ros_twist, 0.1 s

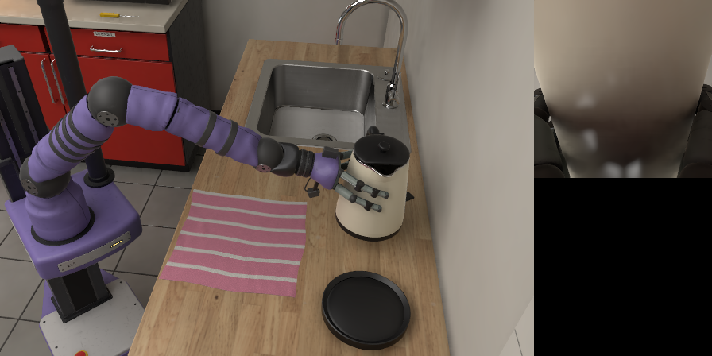R 619 569 170, 65 73 -21, -75 66 0, 126, tips 19 -73 146, 18 73 146, -18 68 147, -18 -69 147. Camera 1143 -135 887, -61 46 -65, 60 80 0

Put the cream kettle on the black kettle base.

twist: {linear: {x: 0.143, y: -0.151, z: 0.014}, angular: {x: 0.00, y: 0.01, z: -0.20}}
gripper: {position: 0.116}
thumb: {thumb_x: 0.000, thumb_y: 0.000, thumb_z: 0.000}
index: {index_x: 0.000, index_y: 0.000, index_z: 0.000}
middle: {middle_x: 0.000, middle_y: 0.000, middle_z: 0.000}
ring: {ring_x: 0.000, ring_y: 0.000, ring_z: 0.000}
